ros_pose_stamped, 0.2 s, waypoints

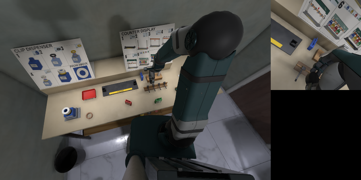R 437 68 144, -46 -6 -88, 88 11 -47, 24, tips 15 26 124, 24 65 125, 6 66 125. Base. Head 2 62. Camera 4 176 804, 47 2 -88, 4 -100 0
pose: {position: {x: 0.4371, y: 0.0679, z: 0.1444}, orientation: {x: -0.642, y: -0.728, z: 0.180, w: 0.160}}
gripper: {position: 0.0241}
thumb: {thumb_x: 0.0150, thumb_y: 0.0262, thumb_z: 0.1240}
index: {index_x: 0.0237, index_y: 0.0649, index_z: 0.1248}
middle: {middle_x: 0.0058, middle_y: 0.0656, middle_z: 0.1246}
base: {forward: 0.0000, left: 0.0000, turn_left: 0.000}
head: {pan: 0.042, tilt: 1.081}

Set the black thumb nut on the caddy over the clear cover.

pose: {position: {x: 0.4662, y: 0.0092, z: 0.1440}, orientation: {x: -0.695, y: -0.685, z: 0.154, w: 0.157}}
gripper: {position: 0.0093}
thumb: {thumb_x: 0.0161, thumb_y: 0.0364, thumb_z: 0.1215}
index: {index_x: 0.0230, index_y: 0.0602, index_z: 0.1235}
middle: {middle_x: 0.0057, middle_y: 0.0611, middle_z: 0.1230}
